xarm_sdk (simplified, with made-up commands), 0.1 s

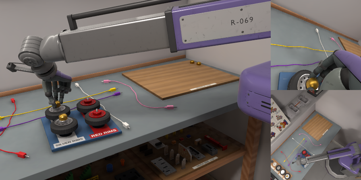R 645 445 80, 0 1 -100, 70 -71 -1, 16, tips 15 31 121, 24 63 122, 6 63 121, -8 28 64, -17 31 56. Base. Camera -196 693 447, 77 -52 -37, -57 -82 -3
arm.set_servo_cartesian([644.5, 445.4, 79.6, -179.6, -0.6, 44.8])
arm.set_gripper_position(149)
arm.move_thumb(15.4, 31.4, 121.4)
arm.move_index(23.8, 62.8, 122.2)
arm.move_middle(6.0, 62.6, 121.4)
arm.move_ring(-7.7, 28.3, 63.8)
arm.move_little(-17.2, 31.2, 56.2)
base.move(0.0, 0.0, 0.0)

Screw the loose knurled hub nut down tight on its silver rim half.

arm.set_servo_cartesian([645.3, 444.9, 80.4, -179.7, 0.1, 19.3])
arm.set_gripper_position(11)
arm.move_thumb(16.9, 42.8, 117.4)
arm.move_index(22.7, 57.6, 120.7)
arm.move_middle(6.0, 58.1, 119.9)
arm.move_ring(-7.8, 28.3, 62.7)
arm.move_little(-16.6, 31.1, 57.5)
